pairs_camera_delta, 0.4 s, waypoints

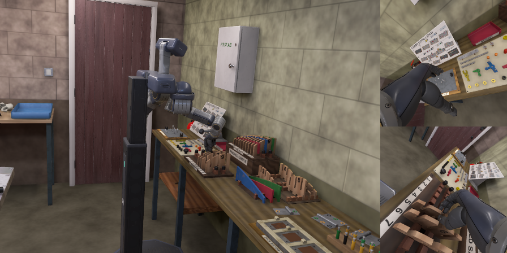R 122 160 2176, 5 97 26, -37 -22 90, 9, tips 15 35 124, 24 59 125, 6 60 125, -10 41 61, -22 40 56. L -182 -166 2643, -8 97 21, -83 5 -55, 96, tips 15 12 123, 21 -106 124, 4 -106 125, -13 -107 122, -28 -104 102. Base. Camera 710, 7 -97 -22

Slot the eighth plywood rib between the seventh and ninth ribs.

R: position x=+0 y=+0 z=+0 grip=+10 thumb thumb_x=+0 thumb_y=-6 thumb_z=+1 index index_x=+0 index_y=+3 index_z=+0 middle middle_x=+0 middle_y=+3 middle_z=+1 ring ring_x=+0 ring_y=+0 ring_z=+3 little little_x=+1 little_y=+0 little_z=+3 | L: position x=+0 y=+0 z=+0 | base forward=+0 left=+0 turn_left=+0.0
